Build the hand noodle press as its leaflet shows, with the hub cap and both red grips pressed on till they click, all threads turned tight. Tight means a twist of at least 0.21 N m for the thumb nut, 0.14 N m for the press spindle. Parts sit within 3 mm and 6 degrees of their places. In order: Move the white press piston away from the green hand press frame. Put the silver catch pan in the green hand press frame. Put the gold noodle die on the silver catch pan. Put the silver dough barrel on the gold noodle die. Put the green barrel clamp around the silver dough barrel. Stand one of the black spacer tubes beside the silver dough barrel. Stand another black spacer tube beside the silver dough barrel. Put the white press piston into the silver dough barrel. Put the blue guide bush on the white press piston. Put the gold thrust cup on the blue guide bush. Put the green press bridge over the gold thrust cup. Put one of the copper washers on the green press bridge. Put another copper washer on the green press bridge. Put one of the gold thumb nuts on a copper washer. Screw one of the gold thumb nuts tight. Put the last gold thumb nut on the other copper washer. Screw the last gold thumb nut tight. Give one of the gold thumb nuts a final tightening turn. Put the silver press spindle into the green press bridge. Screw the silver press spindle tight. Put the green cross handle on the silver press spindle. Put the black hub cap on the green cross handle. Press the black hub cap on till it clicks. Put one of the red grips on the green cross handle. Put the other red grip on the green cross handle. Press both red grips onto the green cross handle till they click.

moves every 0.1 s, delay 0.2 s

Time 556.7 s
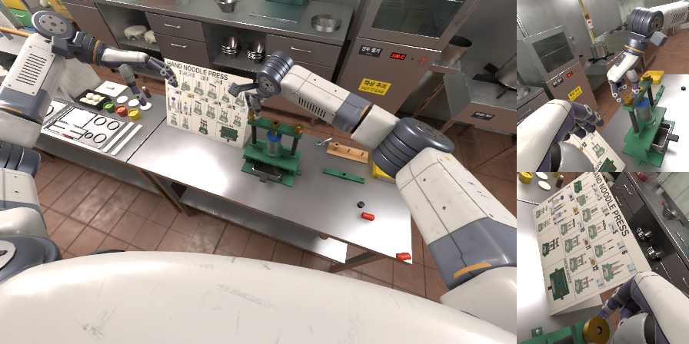C558 R497619381499600499459500591017t515523624i515567626m506545563r490543556l478542551e572577307 L428593374539590479415526454090t515506624i520401625m504401625r488401621l472401605e382576298 E509558

Rt500499500i500504500m500500506r500499503
Rm500500506r500498506l501498505
R500500498t500501500m500500506r500499504l500500503
R502500495500500499500m500499505r500500504l500500503
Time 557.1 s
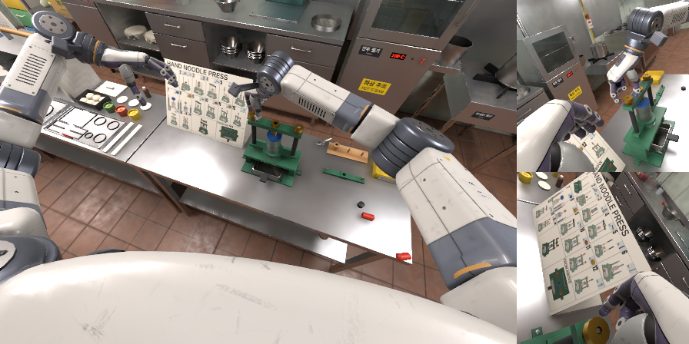C558 R497619381499600499459500591025t515520624i515574626m506545569r490541560l478540554e572577307 L428593374539590479415526454090t515506624i520401625m504401625r488401621l472401605e382576298 E509558

R505500492m500500502r500500502l500500502
R509500493m500500502r500500502e512498498
R512500495m500500501r500500502l500500501
R514500496r500500502l501500501
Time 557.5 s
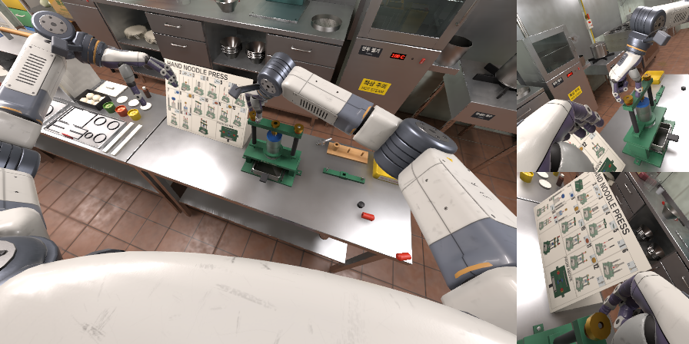C558 R498619379500600499459501591025t515520624i515575626m506544573r490541564l478540558e573577307 L428593374539590479415526454090t515506624i520401625m504401625r488401621l472401605e382576298 E509558

R513500493500500500500i500495499
R511500490
R507500487i500492499l500499501
R502500486i501490499
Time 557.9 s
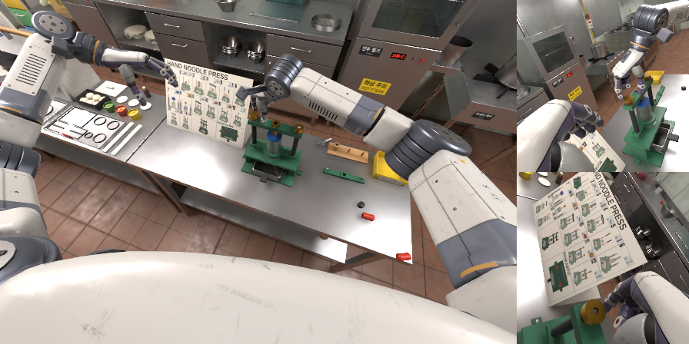C558 R503619377500600500459500591027t515520624i514579626m506544574r490541566l479540559e580577305 L428593374539589479415526454090t515506624i520401625m504401625r488401621l472401605e382576297 E509558

R497500485i501490499
R491500486i502490499
R487500487
R483501491i502497500
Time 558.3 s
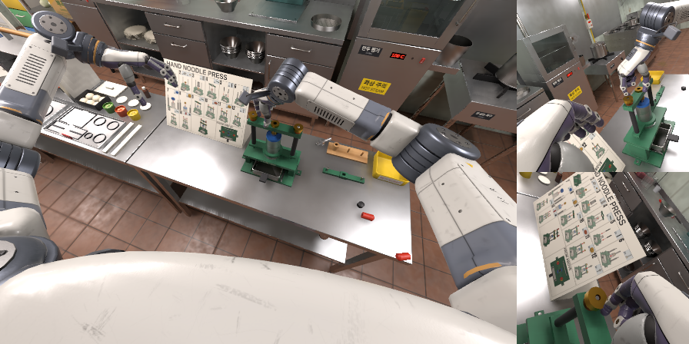C558 R504619373500600500460500592023t515520624i514571624m506544574r490541566l478539560e582578304 L428593374539590479415526454090t515506624i520401625m504401625r488401621l472401605e382576297 E509558

R483502497i501502501
R485502503i501504501
R488502506i500506502
R491502510i499509502
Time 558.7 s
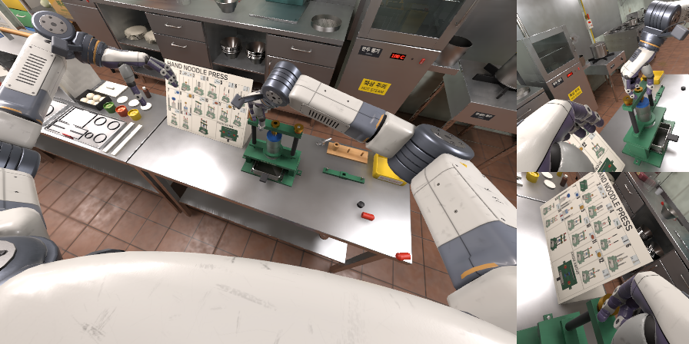C558 R498619371500600500459500591019t515520624i516565624m506544574r490541566l478539560e579579305 L428593374539590479415526454090t515506624i520401625m504401625r488401621l472401605e382576298 E509558

R494502512i499510502
R498502515i498512501
R503501516i498512501
R508501515i497511500
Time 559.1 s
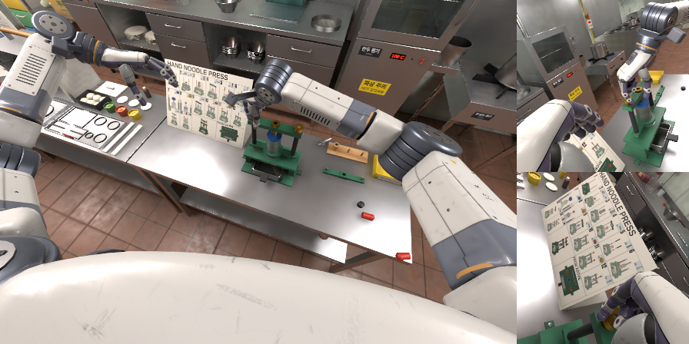C558 R495619374500600500458500591021t515520624i517569625m506544574r490541566l478539560e575578307 L428593374539590479415526454090t515506624i520401625m504401625r488401621l472401605e383576298 E509558

R512500512
R514500508
R513499503i500498500
R512500498i501495500
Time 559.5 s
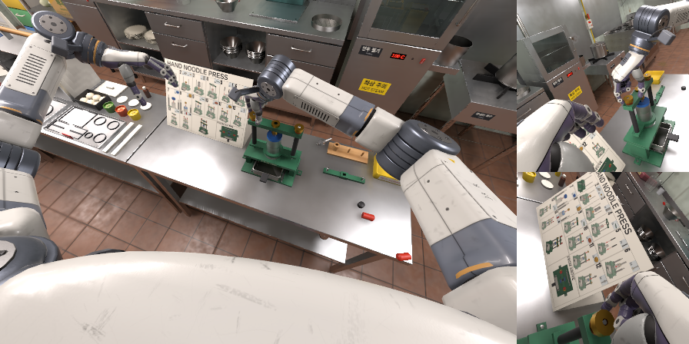C558 R498619378500600500458501591027t515520624i514580625m506544574r490541566l478539560e575578306 L428593374539590479415526454090t515506624i520401625m504401625r488401621l472401605e382576297 E509558

R511500494i501494500e513499497
R509500491i501493500e514499496
R506500489i501491500
R502500486i501490500
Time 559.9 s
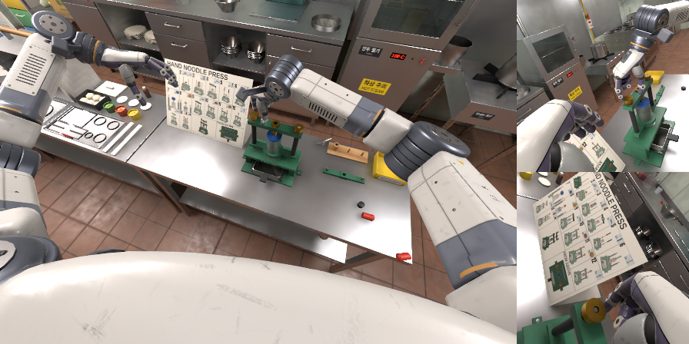C558 R503619377500600500459500591027t515520624i514580626m506544574r490541566l478539560e580578305 L428593374539589479415526454090t515506624i520401625m504401625r488401621l472401605e383576297 E509558

R497500485i502489499
R492500485i502489499
R487501487i503490499
R483501491
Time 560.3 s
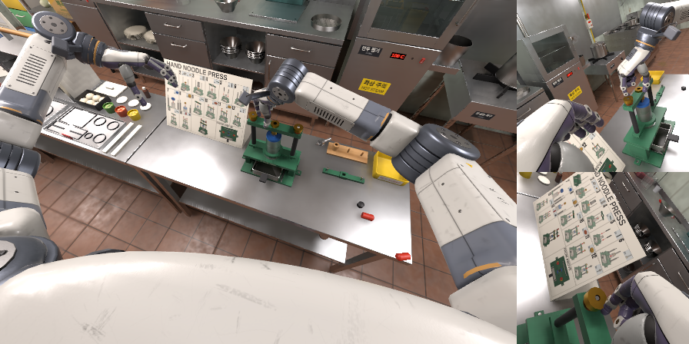C558 R504619373500600500460500592024t515520624i514574625m506544574r490541566l478539560e581578304 L428593374539590479415526454090t515506624i520401625m504401625r488401621l472401605e382576297 E509558

R483502497i501501500
R485502502i500504501
R488502506i500506501
R491501509i499509501
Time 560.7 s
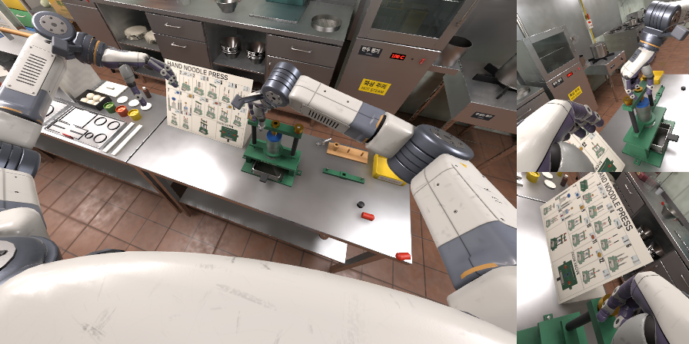C558 R498619371500600500459500591019t515520624i516564624m506544574r490541566l478539560e579579305 L428593374539590479415526454090t515506624i520401625m504401625r488401621l472401605e383576298 E509558

R494501512i499511501
R498501515i498512501
R503501516i498512501
R508501515i498510501
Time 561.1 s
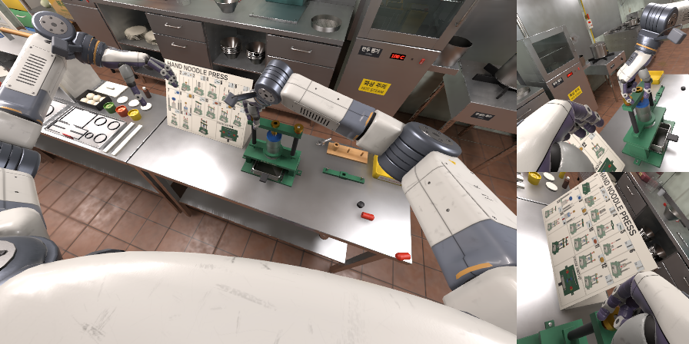C558 R495619374500600500458500591022t515520624i517569625m506544574r490541566l478539560e575579307 L428593374539590479415526454090t515506624i520401625m504401625r488401621l472401605e383576298 E509558

R513500512i498507501
R515500507i498502500
R513499502i499497500
R511500498i500494500
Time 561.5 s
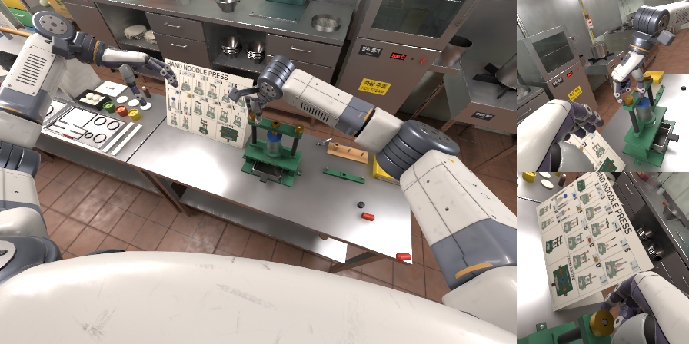C558 R499619378500600500459501591027t515520624i514581626m506544574r490541566l478539560e575578306 L428593374539590479415526454090t515506624i520401625m504401625r488401621l472401605e382576297 E509558

R510500495i501493500
R509500491i501493499e513499497
R506500488i501491499
R502500486i502490499
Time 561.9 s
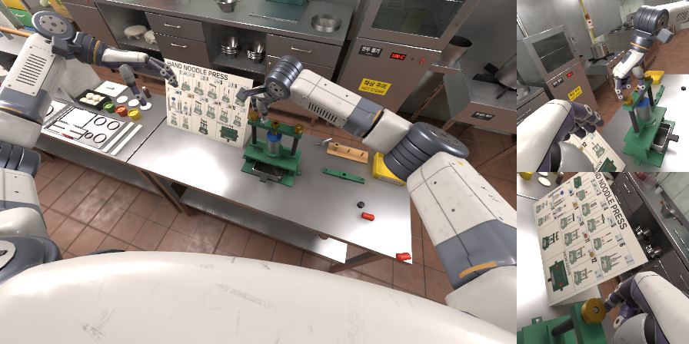C558 R503619377500600500459500591027t515520624i514580626m506544574r490541566l478539560e580578305 L428593374539589479415526454090t515506624i520401625m504401625r488401621l472401605e383576297 E509558

R497500485i502490499
R492500485i503490499
R487500487i503491499
R483500491i502496500
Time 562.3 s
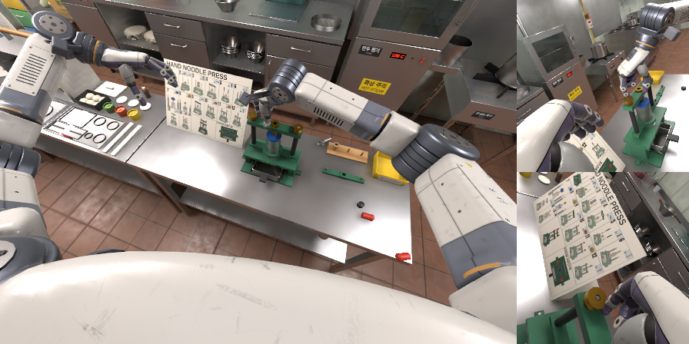C558 R504619373500600500460500592023t515520624i514571625m506544574r490541566l478539560e582579304 L428593374539590479415526454090t515506624i520401625m504401625r488401621l472401605e382576297 E509558

R483501497i501501501
R485502502i500504501
R488502506i499506501
R491501509i499509501
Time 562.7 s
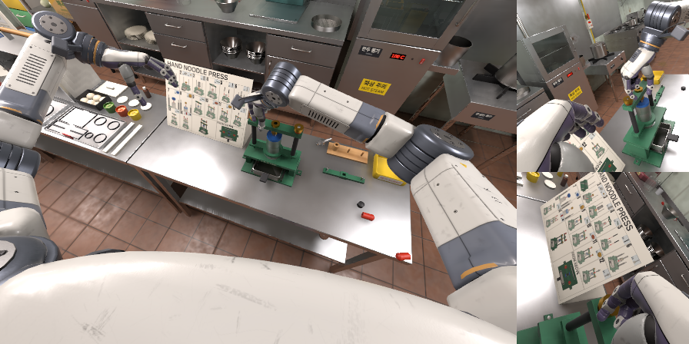C558 R499619371500600500459500591020t515520624i517565624m506544574r490541566l478539560e580579305 L428593374539590479415526454090t515506624i520401625m504401625r488401621l472401605e383576298 E509558

R494501512i499511502
R498501515i498512502
R503501516i498512501
R508501515i498510500
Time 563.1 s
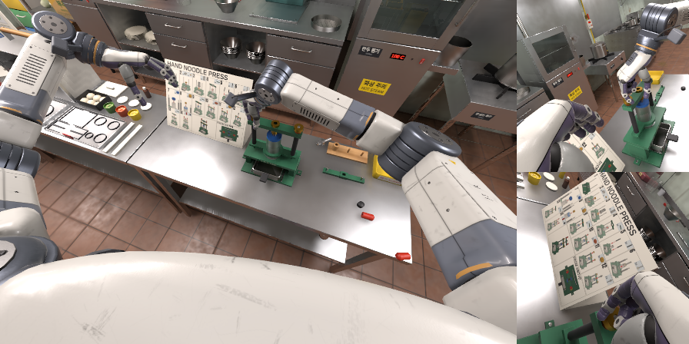C558 R495619374500600500458500591022t515520624i517570625m506544574r490541566l478539560e575579307 L428593374539590479415526454090t515506624i520401625m504401625r488401621l472401605e383576298 E509558

R513501512i498507500
R514500507i498502500
R513499502i500497500
R511499498i500494500
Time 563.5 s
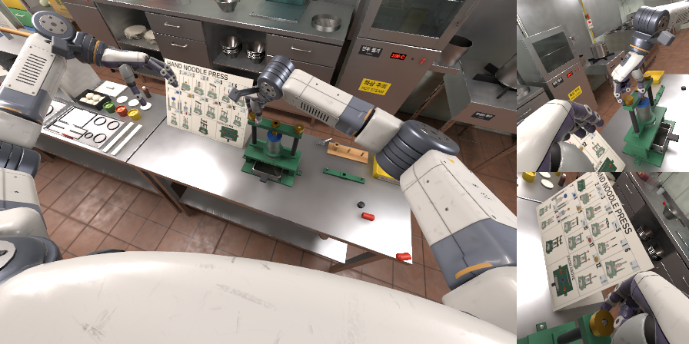C558 R499620378500600500459501591027t515520624i514581626m506544574r490541566l478539560e575578306 L428593374539590479415526454090t515506624i520401625m504401625r488401621l472401605e382576297 E509558

R511500494i501493500
R509501491i501492499e514499496
R507501488i501491499
R502500486i501490499
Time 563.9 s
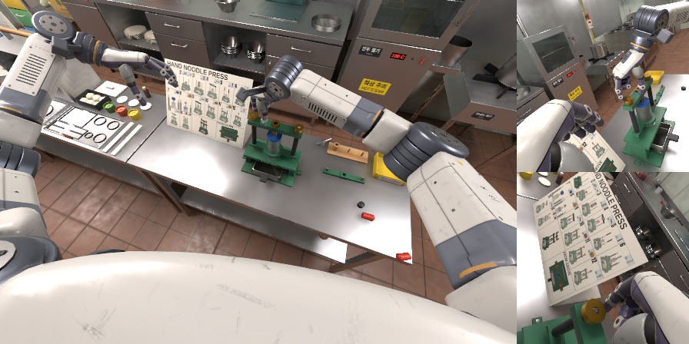C558 R503620377500600500459500591027t515520624i514580626m506544574r490541566l478539560e580578305 L428593374539589479415526454090t515506624i520401625m504401625r488401621l472401605e383576297 E509558

R497500485i502490499
R491500486i502490499
R488500487i502492499
Ri502497500
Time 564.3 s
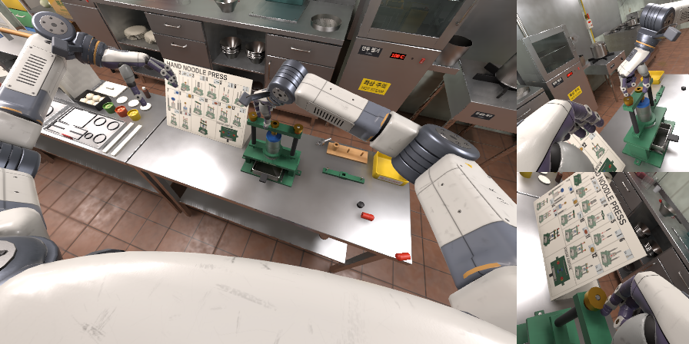C558 R504620373500600500460500591022t515520624i514570625m506544574r490541566l478539560e582579304 L428593374539590479415526454090t515506624i520401625m504401625r488401621l472401605e382576297 E509558

Ri501502501
R497502500i501504501
Ri500506501
Ri500508501
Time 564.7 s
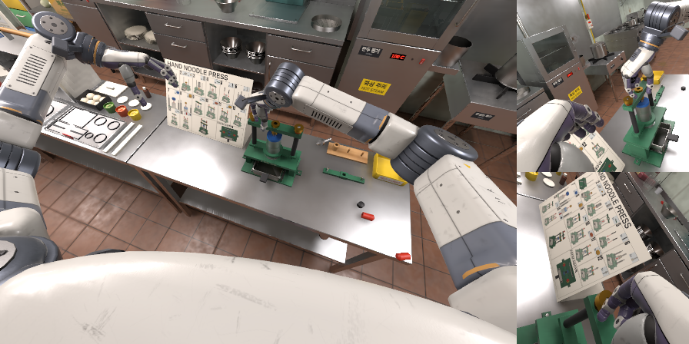C558 R501619371500600500459500591020t515520624i516565624m506544574r490541566l478539560e582579304 L428593374539590479415526454090t515506624i520401625m504401625r488401621l472401605e383576298 E509558

R496501501i499510502
R491502501i499511502
R487502502i498512502
R487502505i498512501
